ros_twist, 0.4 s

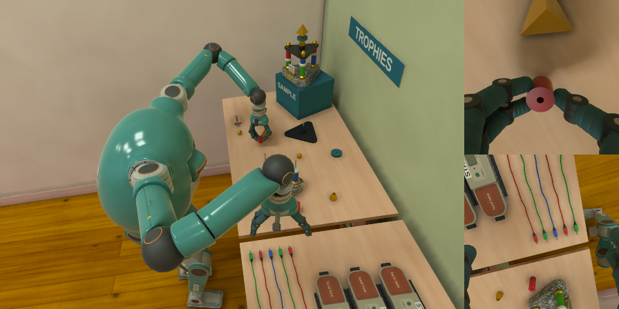R 434 -381 307, 0 1 -100, -99 14 0, 126, tips 0 -75 146, 12 74 147, -12 74 147. L 413 333 55, -1 0 -100, 90 -44 -1, 18, tips 0 19 145, 12 -17 146, -12 -16 146. Base. Camera 389 -893 1056, -8 74 -66, 99 0 -11

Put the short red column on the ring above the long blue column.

right_twist: {linear: {x: 0.000, y: 0.000, z: 0.000}, angular: {x: 0.00, y: 0.00, z: 0.00}}
right_gripper: {position: 0.126}
right_thumb: {thumb_x: 0.000, thumb_y: 0.000, thumb_z: 0.000}
right_index: {index_x: 0.000, index_y: 0.000, index_z: 0.000}
right_middle: {middle_x: 0.000, middle_y: 0.000, middle_z: 0.000}
left_twist: {linear: {x: 0.000, y: 0.000, z: 0.000}, angular: {x: 0.00, y: 0.00, z: 0.00}}
left_gripper: {position: 0.003}
left_thumb: {thumb_x: 0.000, thumb_y: 0.000, thumb_z: 0.000}
left_index: {index_x: 0.000, index_y: 0.000, index_z: 0.000}
left_middle: {middle_x: 0.000, middle_y: 0.000, middle_z: 0.000}
cmd_vel: {linear: {x: 0.102, y: 0.056}, angular: {z: -0.205}}
